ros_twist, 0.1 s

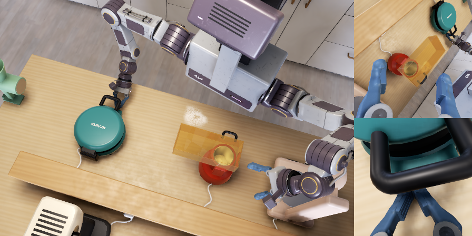R 237 -377 36, 74 18 -65, 24 -97 0, 0. L 366 245 471, 11 -58 -81, -61 -68 40, 72. Base. Camera 677 115 1322, -38 -17 -91, -53 85 6

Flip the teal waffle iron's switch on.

right_twist: {linear: {x: 0.020, y: 0.008, z: 0.006}, angular: {x: 0.00, y: 0.00, z: 0.00}}
right_gripper: {position: 0.000}
left_twist: {linear: {x: 0.000, y: 0.000, z: 0.000}, angular: {x: 0.00, y: 0.00, z: 0.00}}
left_gripper: {position: 0.072}
cmd_vel: {linear: {x: 0.000, y: 0.000}, angular: {z: 0.00}}
